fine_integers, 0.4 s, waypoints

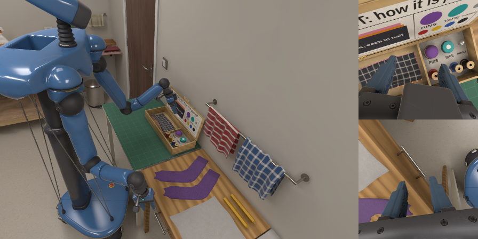R 439 -410 92, 26 0 -97, -97 1 -26, 40. L 582 297 224, 42 0 -91, 1 -100 0, 78. Base. Camera 468 -1004 1108, 9 79 -60, 99 -4 10
43909,-40965,9213,-20725,20890,-2739,4019,58240,29668,22438,-30646,-70,-6760,7810,0,0,0

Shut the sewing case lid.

43908,-40972,9211,-20725,20889,-2737,4020,60625,32113,26403,-29893,-3820,-6578,8710,-6,-21,-4
